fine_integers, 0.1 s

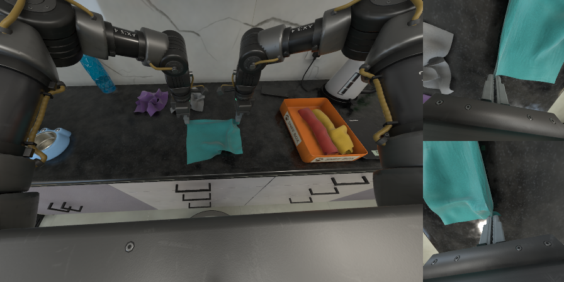R 547 -145 57, -1 0 -100, 100 -1 -1, 2. L 548 81 57, -1 0 -100, -100 0 1, 3. Base. Head -3 56. Camera 121 -4 521, 56 -3 -83, -5 -100 0
54676,-14498,5701,-22284,-22086,131,180,54830,8113,5670,22148,-22172,-175,280,0,0,0,-537,9790

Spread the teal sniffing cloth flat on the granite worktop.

52426,-14477,9282,-22143,-21947,406,0,52574,8034,9150,22021,-22045,-480,563,-6,0,-1,-539,9789
